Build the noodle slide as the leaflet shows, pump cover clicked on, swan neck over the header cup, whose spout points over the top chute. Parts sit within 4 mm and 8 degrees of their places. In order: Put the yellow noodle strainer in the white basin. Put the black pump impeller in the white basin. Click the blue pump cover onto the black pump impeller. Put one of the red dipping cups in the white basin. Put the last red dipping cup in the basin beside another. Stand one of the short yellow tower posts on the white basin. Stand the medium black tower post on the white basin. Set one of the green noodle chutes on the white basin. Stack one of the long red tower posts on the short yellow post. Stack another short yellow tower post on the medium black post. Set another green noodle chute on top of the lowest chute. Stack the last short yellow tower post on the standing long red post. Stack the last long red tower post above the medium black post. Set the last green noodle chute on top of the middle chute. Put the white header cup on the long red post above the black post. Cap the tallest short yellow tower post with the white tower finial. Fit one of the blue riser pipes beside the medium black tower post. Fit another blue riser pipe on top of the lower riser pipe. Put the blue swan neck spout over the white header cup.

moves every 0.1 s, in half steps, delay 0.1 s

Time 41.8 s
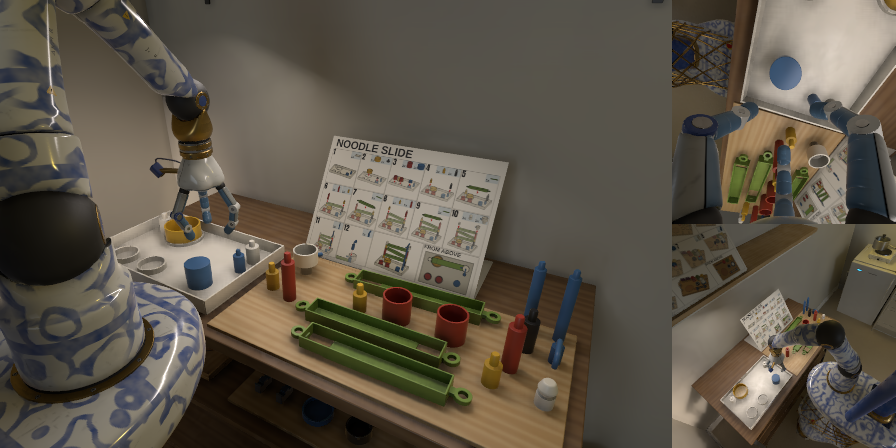C527 R439604451502600501566498576066t500459647i536521647m464520646e409487398

R606498470
R606504470
R605506469
R605504469
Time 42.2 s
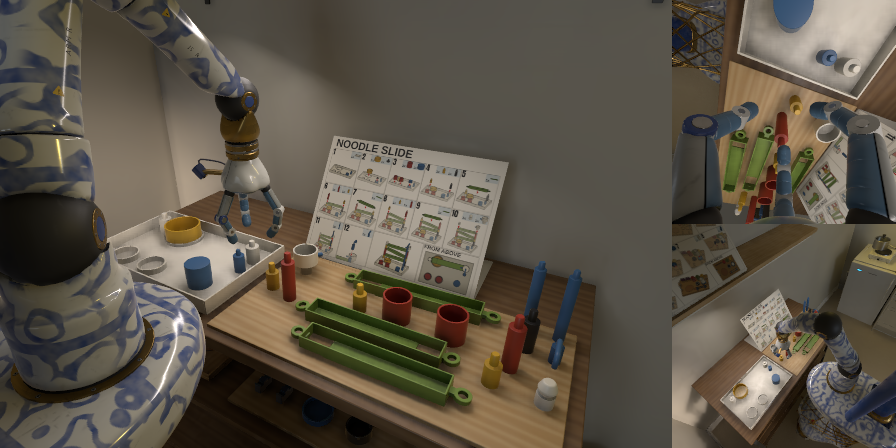C527 R462604444500600500565499576066t500459647i536521647m464520646e419487399

R606504470
R605506469
R605506469500500500500
R605504469
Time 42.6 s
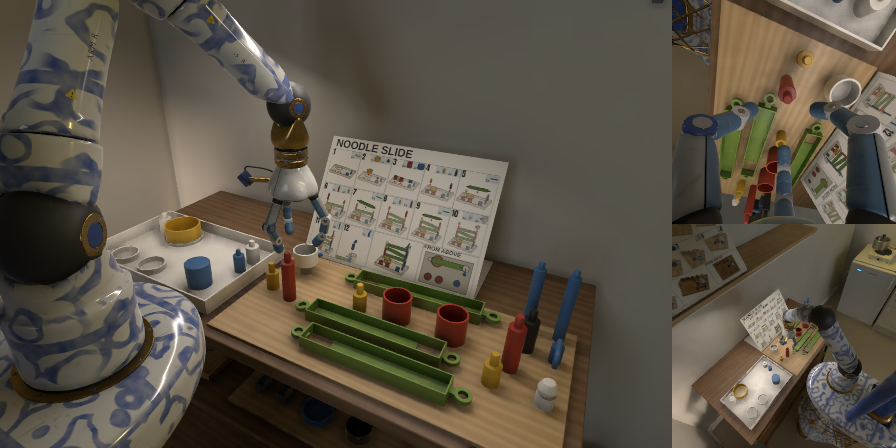C527 R485605437500600500565500576066t500459647i536521647m464520646e430489403

R605504469e557526521
R605506469e559530520
R604508471e565532514
R602512470e567536511
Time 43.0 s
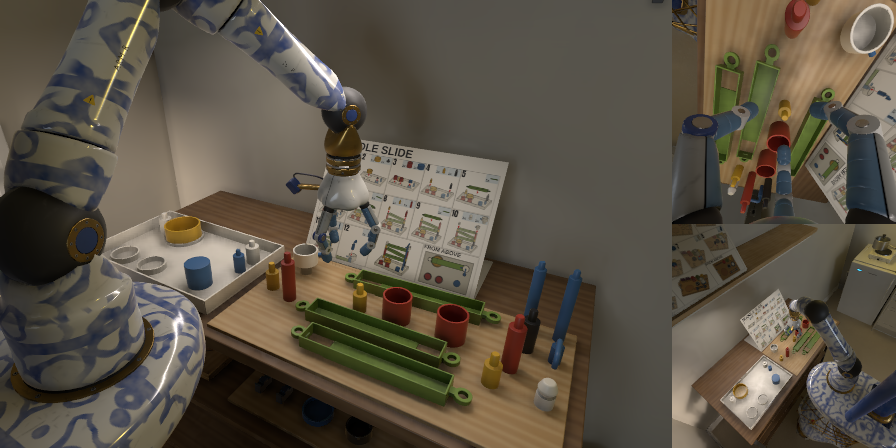C527 R510606430500600500565500576066t500459647i536521647m464520646e447497408

R595520471e568540509
R583536476e566544508
R568548482503500499500e561546510
R542552489
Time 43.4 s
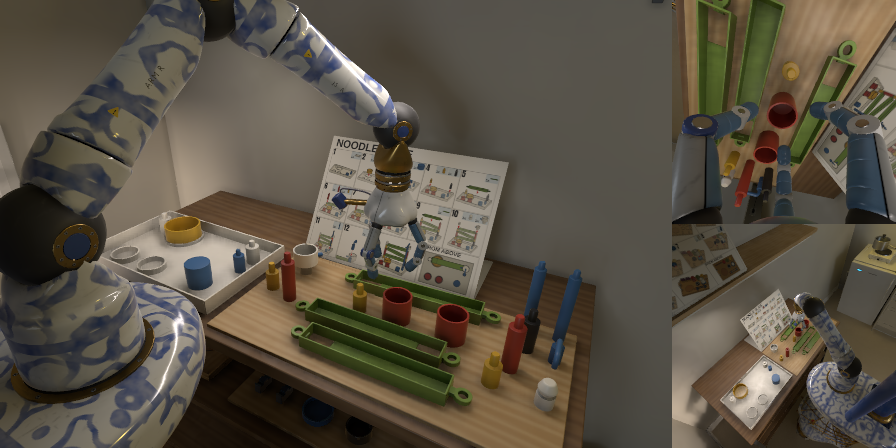C527 R527612425500600500565500576066t500459647i536521647m464520646e459504409

R519544494
R503526499
R500508500
R498500499500500500500
